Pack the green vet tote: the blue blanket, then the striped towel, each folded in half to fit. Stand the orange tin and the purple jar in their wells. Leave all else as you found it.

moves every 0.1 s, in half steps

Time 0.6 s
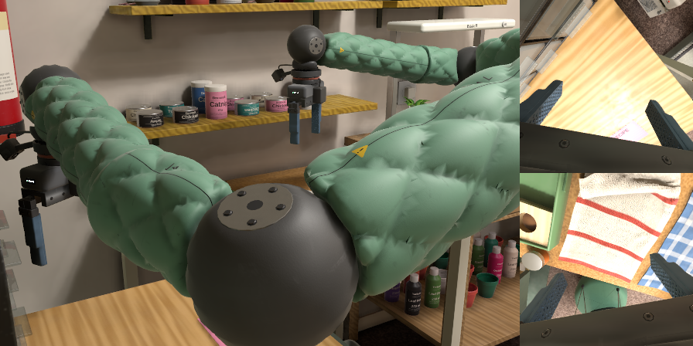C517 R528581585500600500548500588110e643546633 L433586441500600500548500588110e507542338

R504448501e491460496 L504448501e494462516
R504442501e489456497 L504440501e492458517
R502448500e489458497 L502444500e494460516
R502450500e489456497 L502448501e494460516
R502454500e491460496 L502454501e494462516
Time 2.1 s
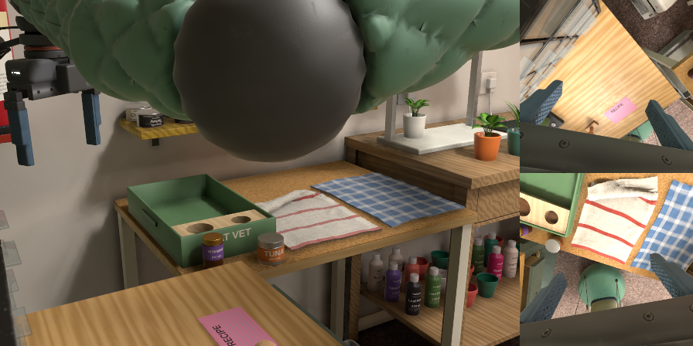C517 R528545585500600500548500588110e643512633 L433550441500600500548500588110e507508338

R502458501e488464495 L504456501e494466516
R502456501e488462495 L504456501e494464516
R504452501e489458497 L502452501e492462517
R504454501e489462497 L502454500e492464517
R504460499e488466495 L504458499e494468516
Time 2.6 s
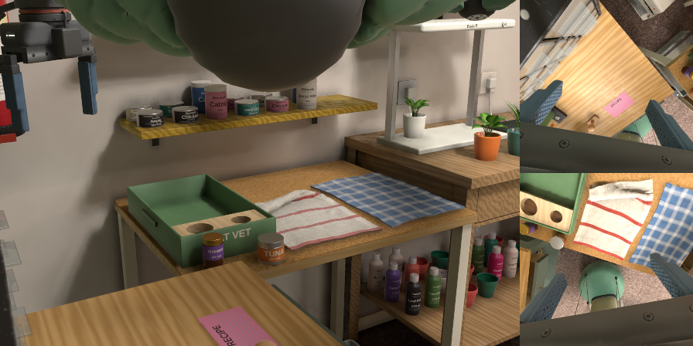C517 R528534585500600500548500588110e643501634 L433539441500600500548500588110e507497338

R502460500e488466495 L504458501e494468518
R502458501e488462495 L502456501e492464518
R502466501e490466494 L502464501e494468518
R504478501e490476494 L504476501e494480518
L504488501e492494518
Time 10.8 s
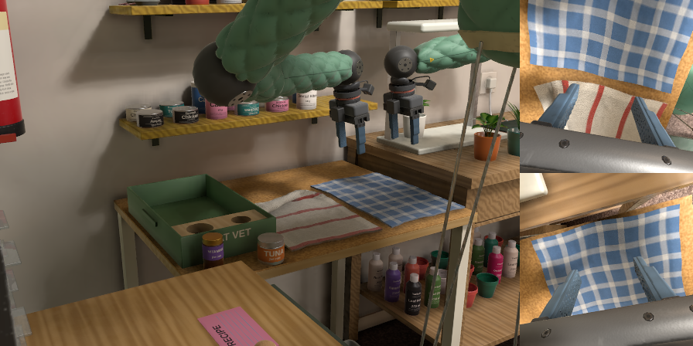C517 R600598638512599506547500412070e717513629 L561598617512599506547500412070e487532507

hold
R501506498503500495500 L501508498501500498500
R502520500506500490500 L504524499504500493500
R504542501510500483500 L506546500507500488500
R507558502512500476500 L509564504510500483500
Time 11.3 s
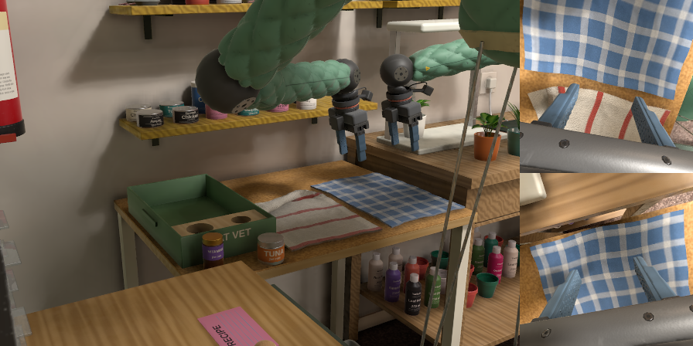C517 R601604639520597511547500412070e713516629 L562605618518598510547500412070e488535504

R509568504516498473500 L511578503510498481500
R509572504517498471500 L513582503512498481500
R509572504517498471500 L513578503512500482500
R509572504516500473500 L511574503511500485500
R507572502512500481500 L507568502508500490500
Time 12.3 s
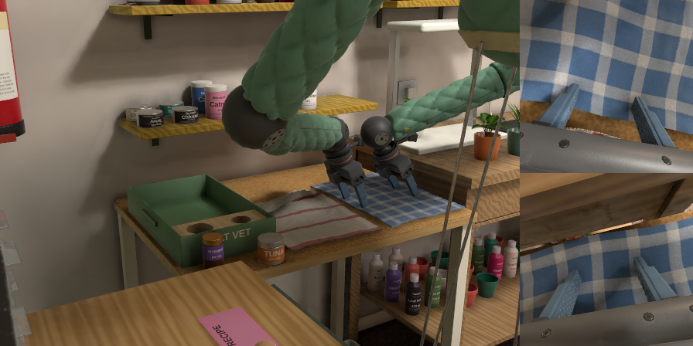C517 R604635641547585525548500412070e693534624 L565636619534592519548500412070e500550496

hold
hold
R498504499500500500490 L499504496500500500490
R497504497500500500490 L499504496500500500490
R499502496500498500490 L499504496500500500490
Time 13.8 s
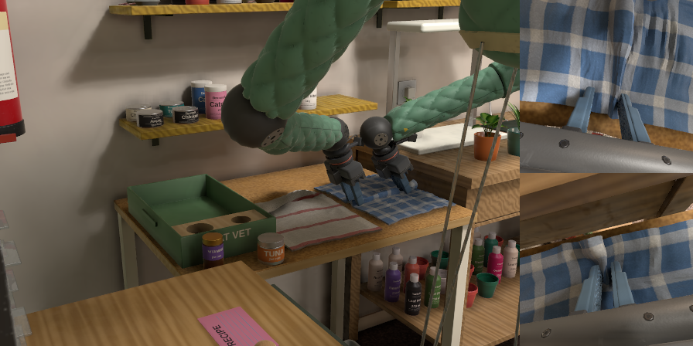C517 R604635641547584526548500412014e692534624 L565636619535592519548500412023e499549497

R503502497500500502493 L500504498500500500490
R503502497500500502493 L499504496500500502490
L499504496500500502490
L499504496500500502493
L499504496498500500493
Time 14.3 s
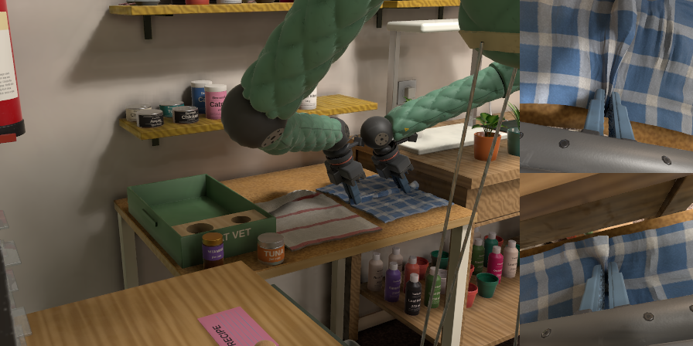C517 R604635641546585526548501412007e692534624 L565636619534592519548501412007e499549497

hold
hold
hold
R503492497 L499494496
R503480497 L499480496
R501458498 L499458496
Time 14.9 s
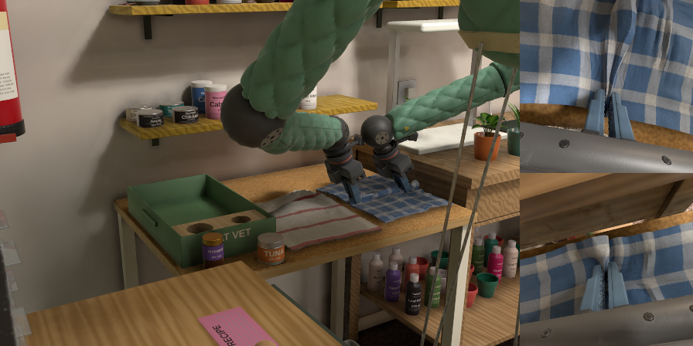C517 R604634641546585526548501412007e693533625 L565635619534592519548500412007e499549497

R500438498e502470522 L499436496
R500414498e501452535 L497416495
R497404497500496498500e503452534 L496404493500496500500
R489396499500492500500e498446540 L495398487500490500500
R479398497500486500500e487442545 L490398478500486500500
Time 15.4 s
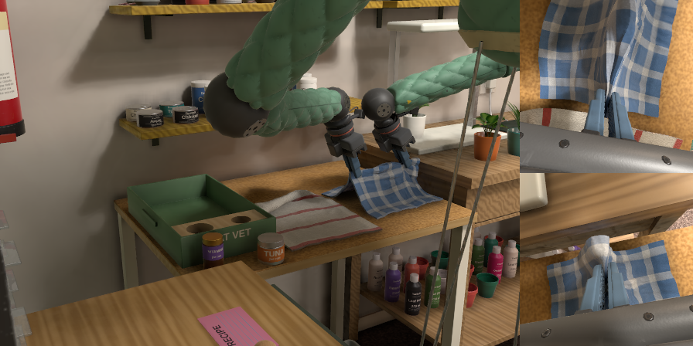C517 R603614640545585527551500414007e696522632 L565614618534592520551500414007e491544495

R467404500502478500500 L484404471500478500500
R454410499502472500500 L478410462500472500500
R441420496502466501500e458458536 L474424455500466500500
R431436495502464501500e443458537 L470438454500462500500
R418452496502462501500 L463454452500460500500
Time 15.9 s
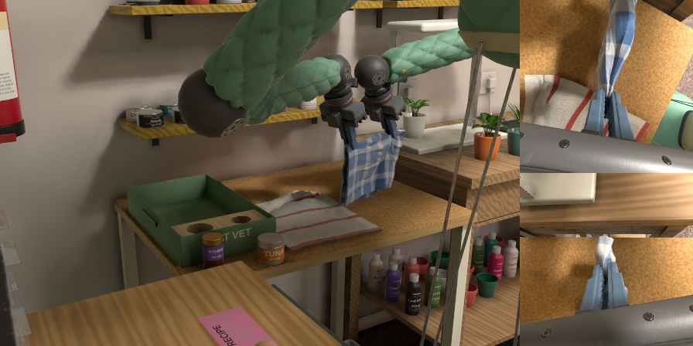C517 R590593641536585539571503429006e689510642 L559593609527592528571501429007e482542483

R412468494503462503500 L458466455500462500500
R404482489503460505500 L455484454500462498500
R404490487503462505500 L452492457500462500500
R400496487503462505500 L450498459500462500500
R397496485503462505500 L451498463500462500500
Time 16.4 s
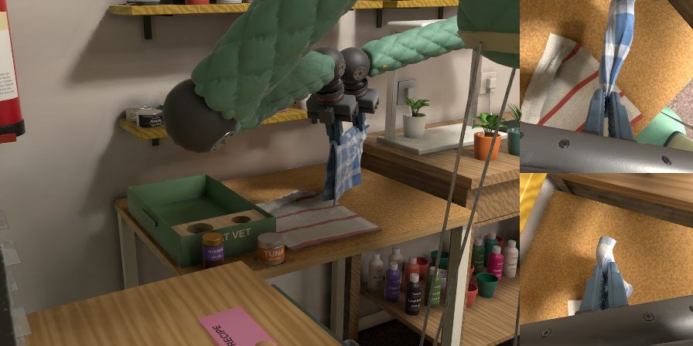C517 R566589639517585550590507457006e673509645 L547589599517592536590500457007e479544467

R397498483503460505500 L451500461500460500500
R394496482501460506500 L452498465500460500500
R396498479501462506500 L454498466500462500500
R393498478502462508490 L453498471500462500500
R393500476502462508500 L449500472500462500500e502504468
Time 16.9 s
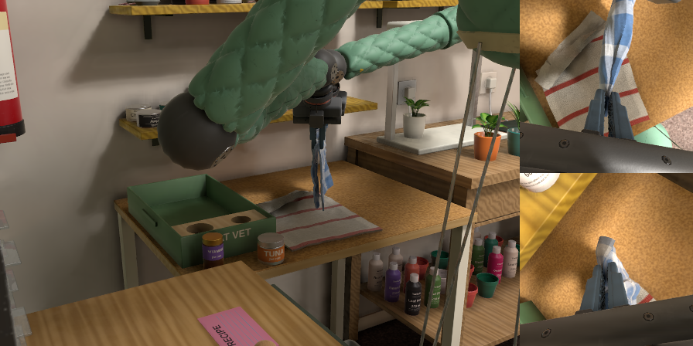C517 R539589635496584554599512490006e656509645 L534589590504592539599500489007e480547454

R393500476500462506500 L448500476500462500500e501502473
R389500477500462506500 L447502477500462500500
R390502474500464506500 L443504479500464502500
R390504474500464506500 L440504484500464502500
R390504474499466504500 L441506486500466500500
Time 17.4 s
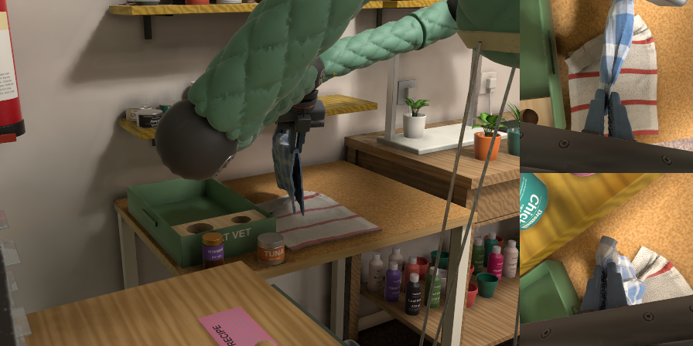C517 R510590629475583549596516521005e638509643 L520590586491592539598500522007e481548446

R394506473497468505500 L441508486500468500500
R395508469497470505500 L438510485500470500500
R396514467499472504500 L433514482500474500500
R402518463499478504500 L428518475500480500500
R407526458499486504500 L423526466500486502500e484484469
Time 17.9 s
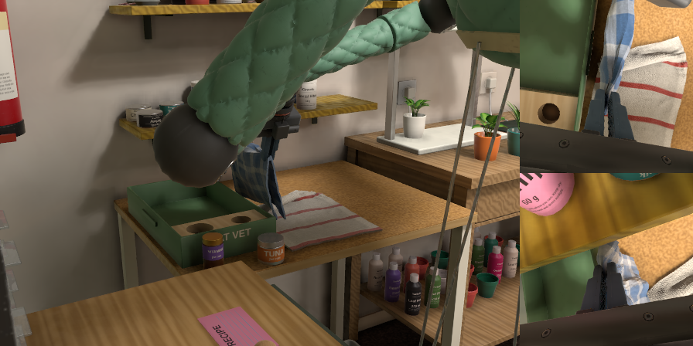C517 R483594621462583540588520544005e619510637 L502594582483592535590499544007e481548440

R410530455500492502500 L420532461500492502500e478478464
R413536452 L417536457500496500500
R414536454500498502500 L414538454
R419540457 L419540457
R422542462 L422544460
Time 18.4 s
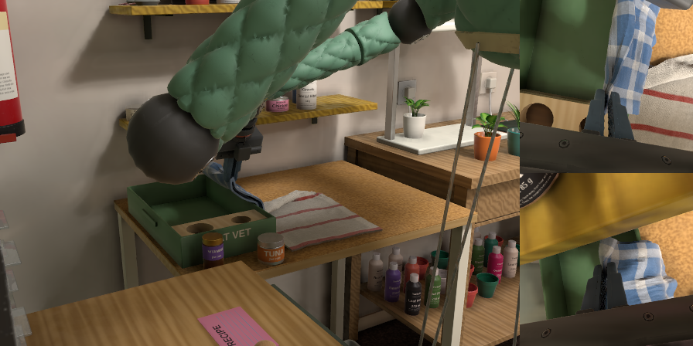C517 R459604610460583539586520546005e597516622 L480604571482592535588499547007e476542427

R427548463 L427550465
R432552468 L432552470
R439554472 L437552473e493492496
R447552478e425514408 L445552477e495494503
R454552481e423504408 L450550482
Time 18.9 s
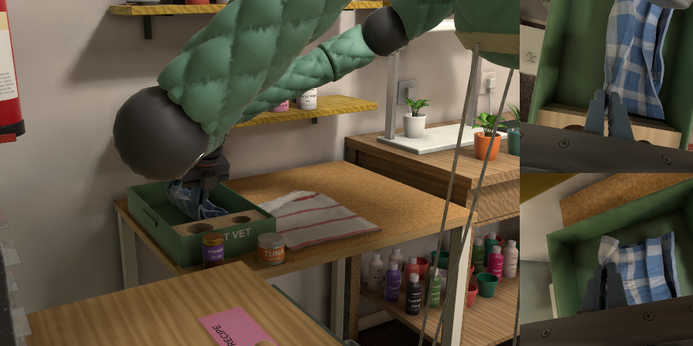C517 R441619602460583538586520546005e578521602 L462619563482592535588499547007e474539421

R459544484 L459548486
R468536488 L468538488
R481528490 L479528491
R488516495 L488518493
R495506497 L495510497
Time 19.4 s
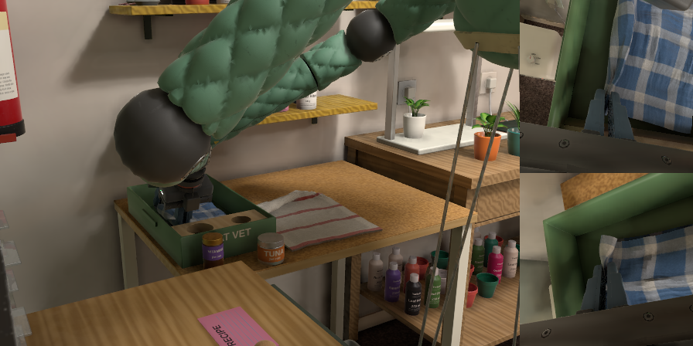C517 R433629600460583539586520546005e568522587 L454629561482592535588499547007e475539421

R500502498
hold
hold
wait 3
L504496501
hold
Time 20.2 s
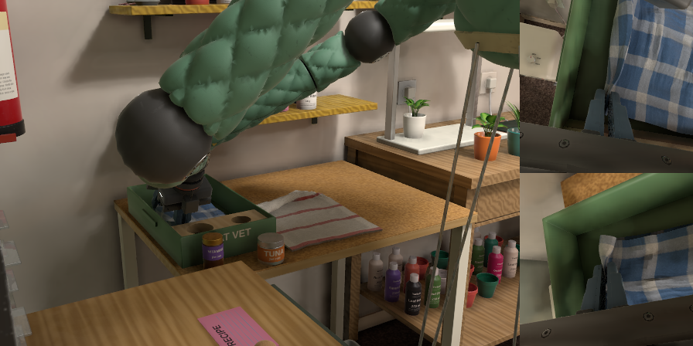C517 R433630600460583539586520546005e567522585 L454630561482592535588499547007e475540421

hold
hold
R504496499500498500527 L504498499498498500525
hold
L504496501500500500500
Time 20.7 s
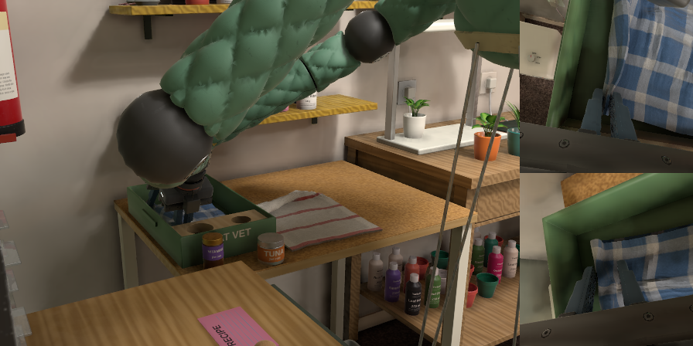C517 R432630600460583538586520547032e567522585 L454630561482592534588500548022e475540422

L502496500
L502496500
hold
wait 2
R505486497 L505488497
R507476494 L508478490
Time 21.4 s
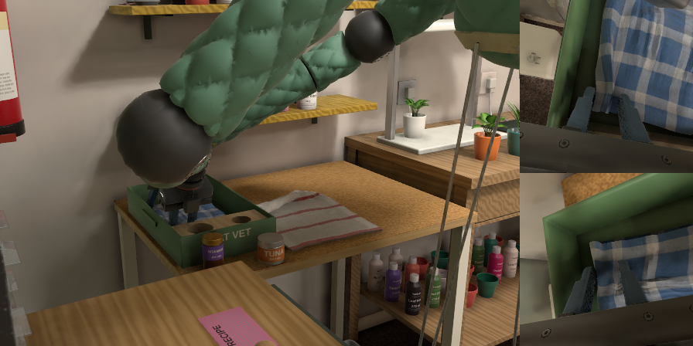C517 R433629599460583538586520547032e567522586 L454629561482592535588500547032e475540421

R510462491 L512464481
R517450487500500500503 L518452475500498500503
R530438486500496500500 L525440467500494500500
R545436489500490498506 L532438465498492500506
R563444496497484497500 L537444466498486500500
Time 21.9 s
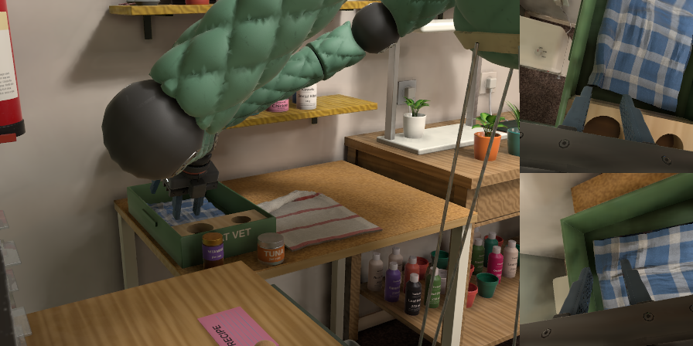C517 R438617596459583537585520550038e574517601 L459617554480592534586500550038e473535412

R576454505497480495506 L542454471498482499506
R590466514496476493500 L545462474498476499500e507504488
R600470518498472492504 L544468478498472499504
R606476520498470492500 L547476482498470499500
R604478519498470492500 L544478487497472497500
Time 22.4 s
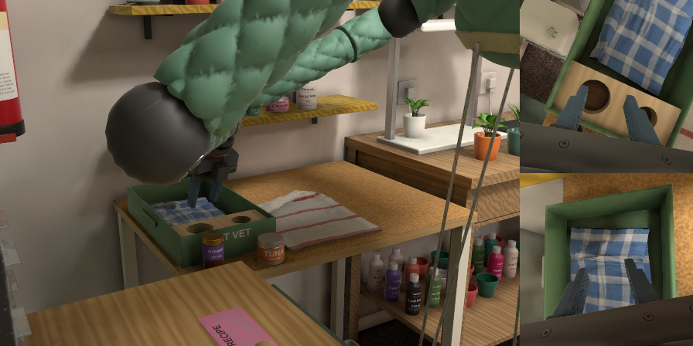C517 R460608599456586526573517566048e594510624 L469609547475593527574500567048e476537408

R606478520498468490500 L541476498497472497500
R606480520498468490500 L535478508498470499500
R607480524498468490500 L536480520498468499500
R607484522498468490503 L530482527497470497503
R609482524500466492500 L530482536497468497500
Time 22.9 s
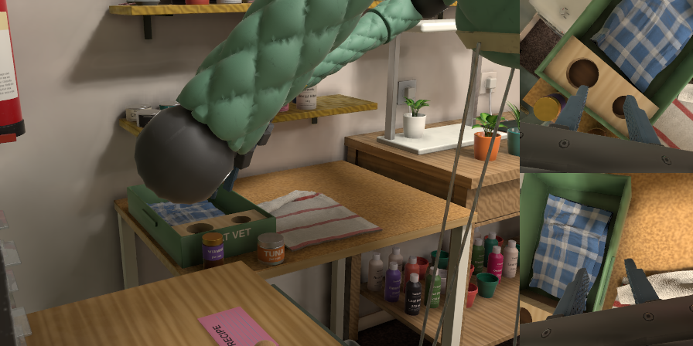C517 R487603605458590513553513584048e616499641 L478604550472594518553500585048e482545415

R606484520500466492500 L529484540498468499500
R606484518501466489500 L533484547500468498500e526540578
R605486516501466489500 L532484554499468496500e528538584
R603490515501466489500 L534486559499466496500e534538592
R601490515502464491500 L537488565499466496500
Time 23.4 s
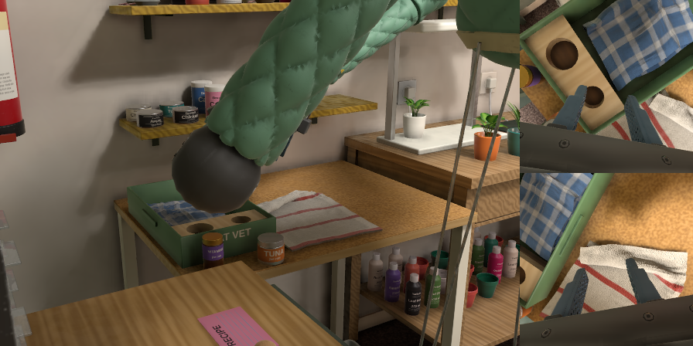C517 R513600609462593503527508596051e634486652 L486600563471595508527500596051e490555432

R602492511504464491500 L541490570499466496500
R601492509504464491500 L543490572499464496500
R594492503504464491500 L548492568500466498500
R590494498506464490500 L555492569501466498500e553524602
R584496491506464490500 L561494567501466496500e557522601
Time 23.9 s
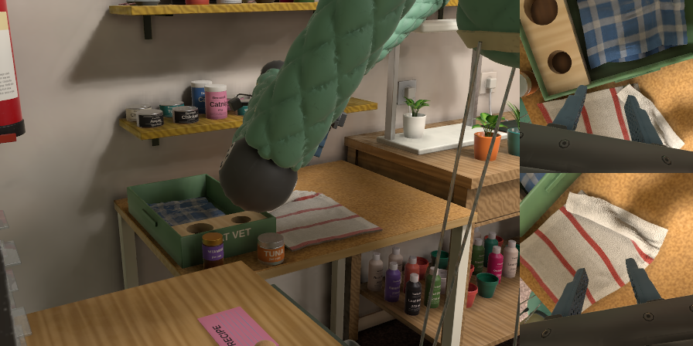C517 R538599611470595495496504600051e648474657 L498599581473596499496500600051e503564456

R575496487506466492500 L564494564501466496500e560518596
R562498486504472493500 L559496553501472498500
R550498485505476495500 L550496543501476498500
R534498487503484495500 L534498528501484498500
R522498490503490497500 L523498517500490500500
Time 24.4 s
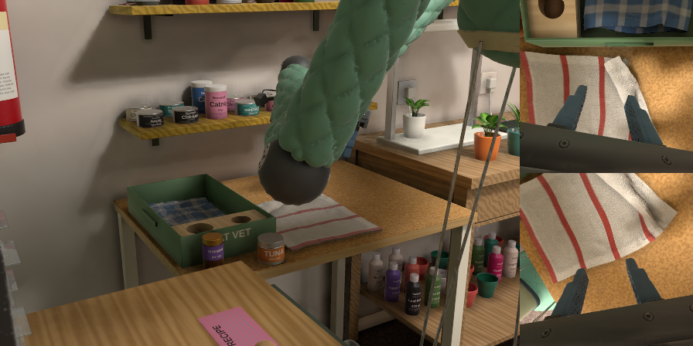C517 R553599608476597493473500596051e654468658 L511598594477597493473500596051e517568473

hold
hold
L500498498
hold
hold
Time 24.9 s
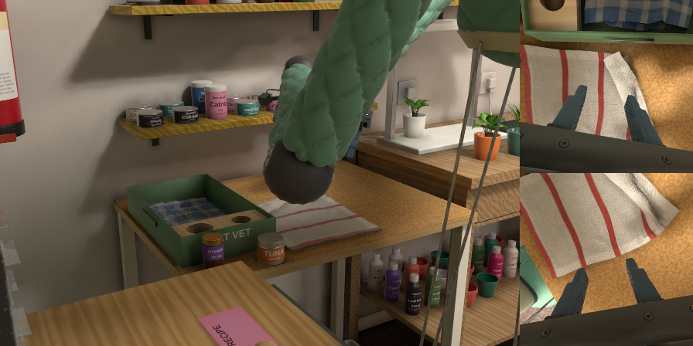C517 R554599608477597493471500596051e654467658 L513598596477597493471500596051e518568475

hold
L499496496
L497498495
hold
hold
hold
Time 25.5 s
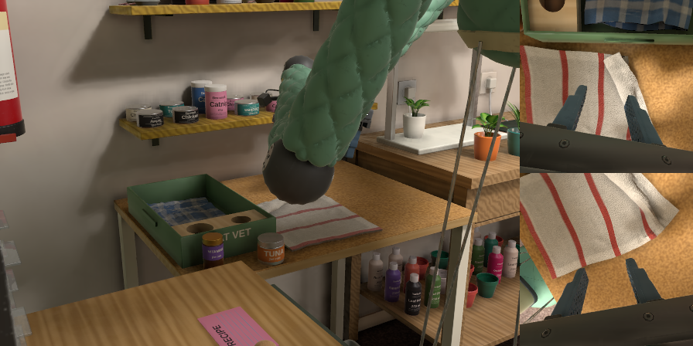C517 R554599608477597493471500596051e654467658 L512599595477597493471500596051e518568474

R500512498499496502497 L499510496499498504497
R496528499499494504500 L498526492498494509500
R490556502496490509500 L495552489494490518500e505500511
R485578504495486514500 L492574485492486525500e510500516
R483590506495484514500 L492586484489484528500e516502521
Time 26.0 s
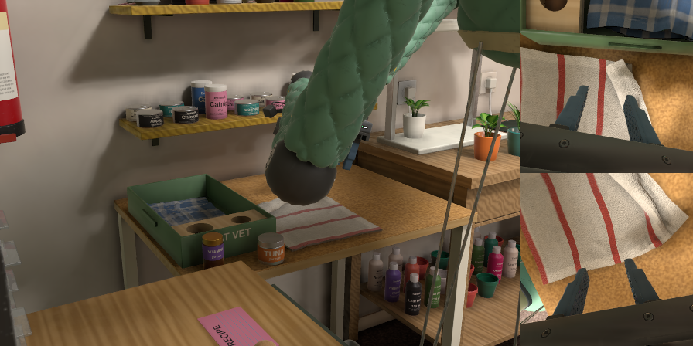C517 R552609609472595489464500593048e652474657 L511609594466593487465500594048e519568475

R483594506495482514500 L494592483489484528500e523504527
R486588503495486512500 L493588487491486523500e524502529
R492582502496492509500e446538483 L495584489494490516500e523502527
R497566497499496504500e448532484 L498568492e519500524
R500546498e459528486 L501550496
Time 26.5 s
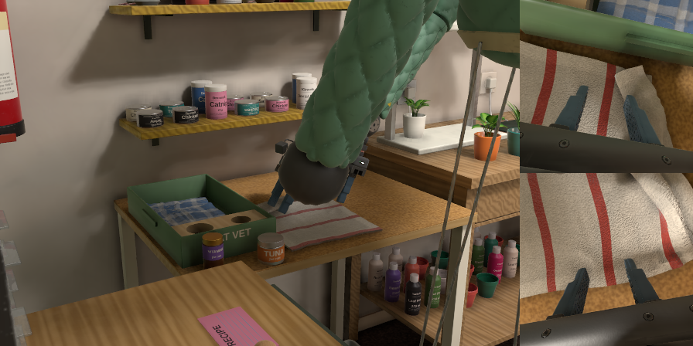C517 R549632611465592482455500589048e643485653 L510631591453585476455500589048e525570478

R503528495e473518490 L499530496500500502500
R501514496e476508494 L501516498
R501506496e478502495 L501506498
R501504496e476500496
hold
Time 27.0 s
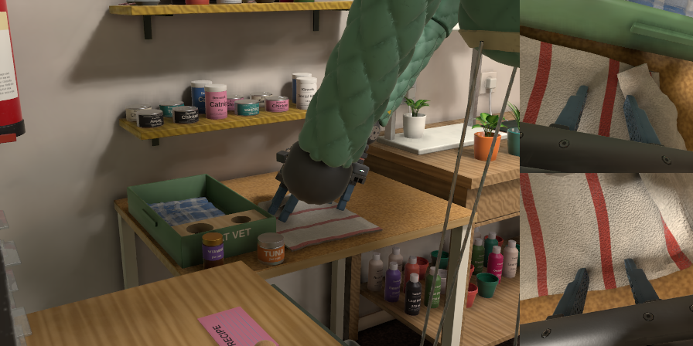C517 R549636611465592483455500589048e642488652 L510635591452584476455499589048e526570479

hold
R501504498500500500490 L501502498500500498490
R503504497500500500490 L502502500500500498490
R501504496500500500490 L501504498500500498490
R501504496500500498490 L500502498500500498490
R503502495500500498490 L500502498501500498490
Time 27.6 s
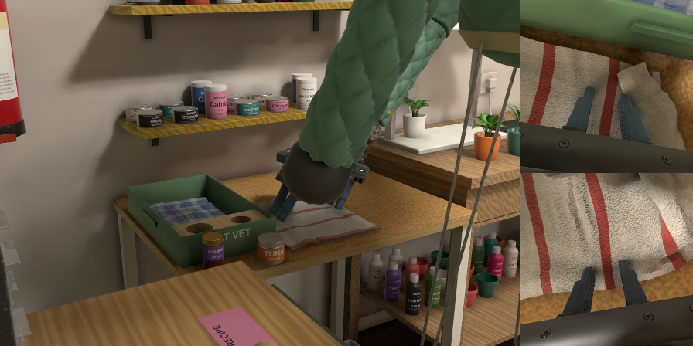C517 R549636611465592482455500589033e642488652 L510635591452584476455500589032e526570479

R503502495500500500490 L500502498501500498490
R502504493500500500490 L500502498502500500490
R502504493500500498490 L499502496500500500490
R502502493500500498490 L499502496500500500490
R505504495500500498493 L500502498500500500493
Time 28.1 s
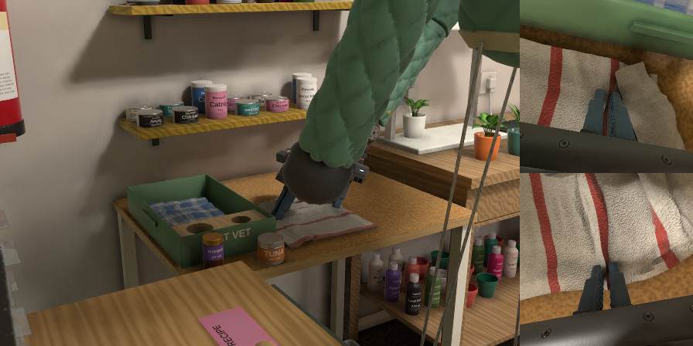C517 R549636611465592482455500589010e642488652 L510635591452585476455500589009e526570479

R503504495500500500495 L500502498
hold
R501502496 L499502496
hold
hold
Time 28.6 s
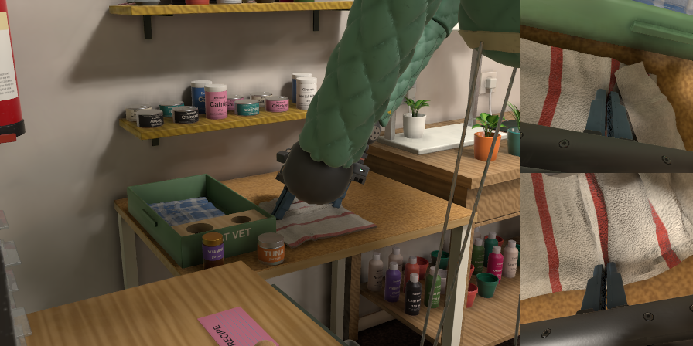C517 R549636611464592482455500589005e642488652 L510635591452584476455500589005e526570479

R501494496501500498490 L499492496
R501480496 L499480496
R501460496 L499458496
R501436496 L500436498
R502416493500502500500 L500416498502502500500e479488507
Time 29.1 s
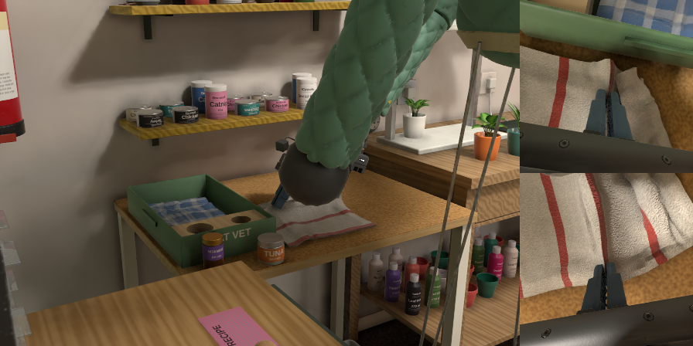C517 R549627611465592483455499589004e645483654 L510626591452585476455500589005e525570478

R504404491500504500500 L500404498500504500500e471486509
R503396487498508500500 L494394501500508500500e466482511
R499396482498514499500 L491396506500514500500e465480515
R498402476498522499500 L484402508500522500500e456476513
R498412469498528499500 L480410511498528500500e450472513
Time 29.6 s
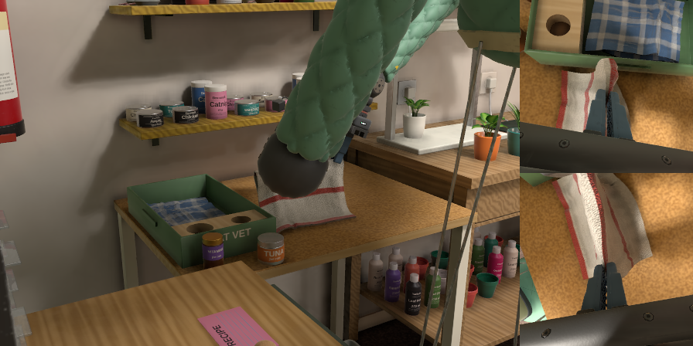C517 R549602608463592487466500594004e655472658 L508601593450585483467499594005e516566478

R493424467496534499500 L478422518498534500500e445470512
R489436466496538499500 L476438521500538500500e447468510
R484454463496540499500 L475456523500538500500e450470507
R481470466496540501500 L471470524500538500500e453470504
R475486467494540501500 L473484525500540500500e457472503
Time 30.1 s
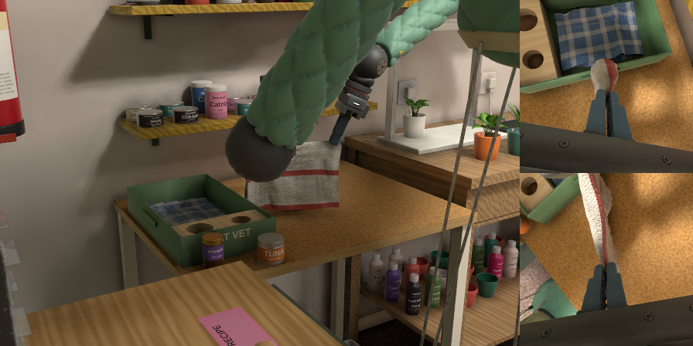C517 R545589599461592496499504600004e662476657 L501589599447585500500500600004e502559477

R471494468494540501500 L472492528500540500500e457472501
R467498469494540500500 L476496527500538500500
R465498468494540501500 L474496527500538500500
R463498468494540501500 L476496527502540500500
R462498471494540501500 L478498526502540500500
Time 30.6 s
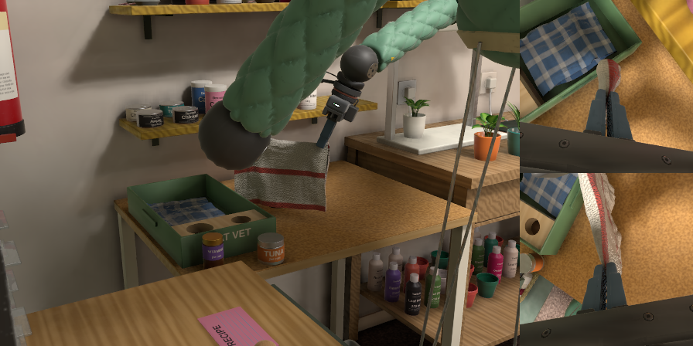C517 R536589592460592504533510594004e656489653 L495589607450585518534500594004e492553475

R458496472495540503500 L481498523500538500500
R456498472497540503500 L482498525500538500500e465472501
R454500475497540503500 L482500525500538500500e463470499
R449502478497540503500 L480500528502540500500
R446504481495538505500 L482504525501540498500
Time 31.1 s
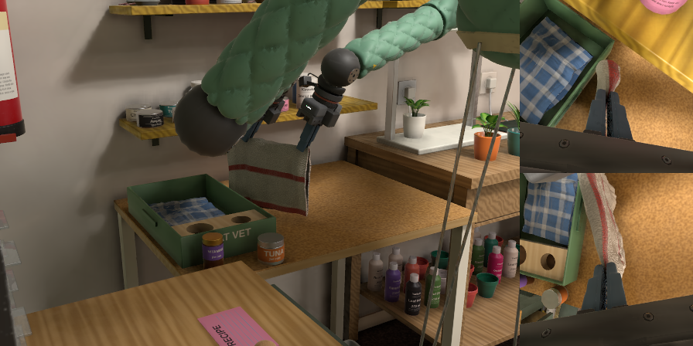C517 R524590587461591514563515576004e645501648 L490590614459585534564500577004e483546473

R442504482495538505500 L480502526500540500500
R438506485497538505500e436540467 L479506524500538500500
R436508485497538505500 L475508523500536500500
R432514484499532504500 L466512513502530500500
R429520479499526502500 L459518500502526500500
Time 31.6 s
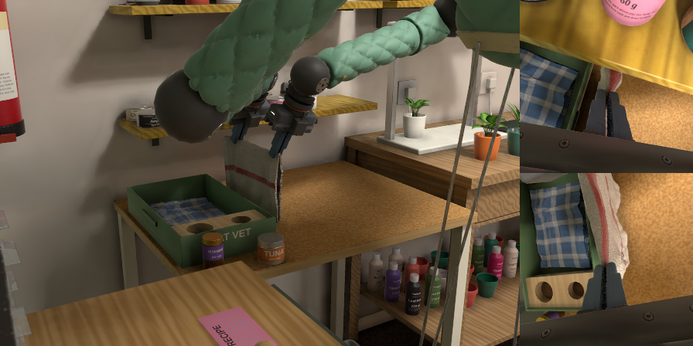C517 R507593583464590523582519553004e630512639 L483593620471585545584500554004e476540471

R422524470499518502500 L447526485500518500500
R418528463499512502500 L433528474500512500500e476480477
R417536457500506502500 L424534462e478482471
R416540453 L416538455e481486468
R416542453 L418542455500502500500e487490472
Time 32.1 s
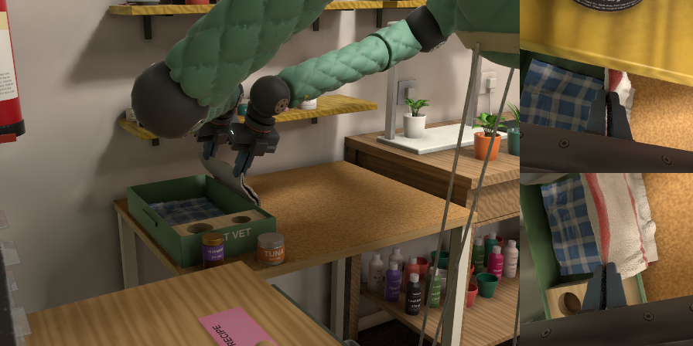C517 R485603573465590526586520547004e609520626 L464602612475585547588500548004e470536462

R419544459 L420544461e491492480
R423548464 L423548464e495496489
R430550468 L430550468e499500496
R437552473 L435552471e500500502
R442550476 L442550476e502502510
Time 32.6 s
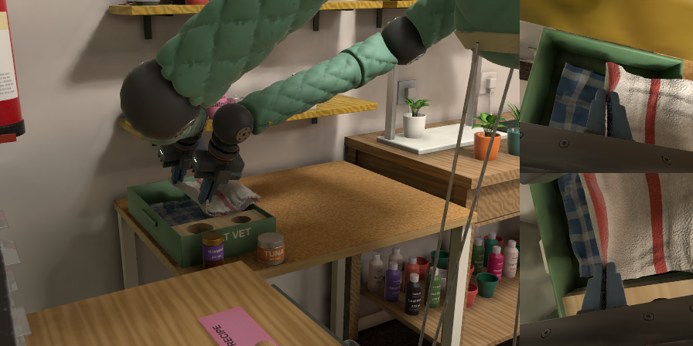C517 R466616565465590526586520547004e592526610 L445616603475585547588500547004e468534456

R449546478 L449546480e504502515
R454542481 L454542481
R463534485 L463532485
R472526489 L472524489
R484516494 L483514492
